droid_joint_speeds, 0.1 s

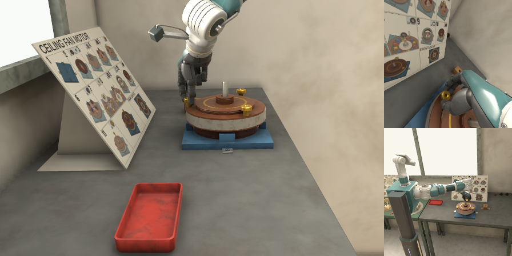R joints 87 63 -115 98 -131 79 -59, 517 -406 97, 0 1 -100, 30 -95 -1, 18, tips 15 29 124, 24 64 125, 6 62 126, -10 40 65, -21 39 60. Torso joints 761. Base. Camera 458 461 332, 6 -94 -34, -100 -5 -4

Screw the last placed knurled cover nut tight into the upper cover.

[0.02, -0.23, -0.08, -0.23, 0.24, 0.28, 0.42, 0.98, 0.000, 0.000, 0.000, 0.000, 0.000, 0.000, 0.000, 0.000, 0.000, 0.000, 0.000, 0.000, 0.000, 0.000, 0.000, 0.007, 0.000, 0.000, 0.00]
